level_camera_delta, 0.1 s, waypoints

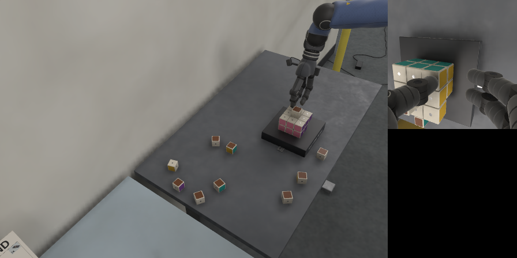R 351 899 1058, -21 93 -28, 59 36 73, 39, tips 0 -32 176, 15 30 178, -15 30 178. Base. Camera 1013, -6 70 72, 100 8 0

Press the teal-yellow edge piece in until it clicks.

R500511497500500500501t500500500i500500500m500500500 B500500500
